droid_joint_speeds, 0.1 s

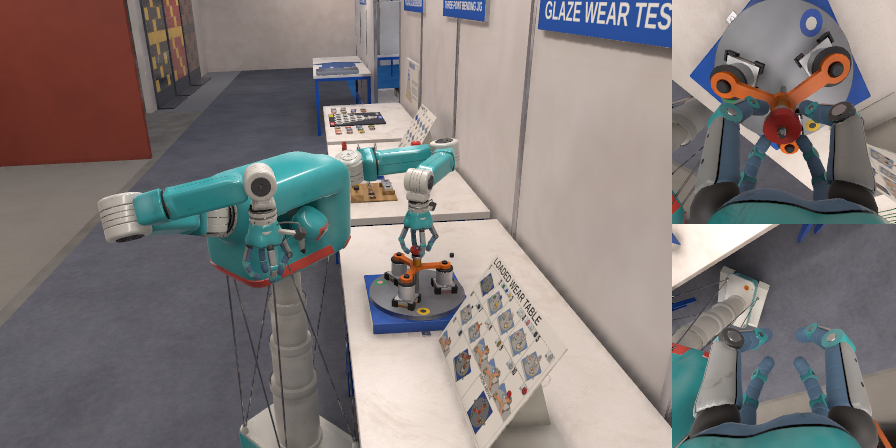R joints 98 90 -69 121 -62 99 -12, 343 -330 333, 0 0 -100, -40 -92 0, 38, tips 0 -26 123, 26 0 123, 0 26 123, -25 0 123. L joints 80 65 -67 126 -83 90 129, 361 219 193, -1 2 -100, 61 79 1, 48, tips 0 31 123, 30 0 123, 0 -30 123, -30 0 123. Torso joints 490. Base. Camera 1217 -1003 897, -64 66 -38, 73 69 -4

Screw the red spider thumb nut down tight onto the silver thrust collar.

[0.00, 0.00, 0.00, 0.00, 0.00, 0.00, 0.00, 0.70, 0.000, 0.000, 0.000, 0.000, 0.000, 0.000, 0.000, 0.000, 0.000, 0.000, 0.000, 0.000, 0.04, 0.01, -0.04, 0.00, 0.02, -0.02, 2.07, 0.63, 0.000, -0.015, -0.006, -0.015, 0.000, 0.005, 0.000, 0.016, 0.005, 0.012, 0.000, -0.003, 0.000, 0.000, 0.000, 0.00]
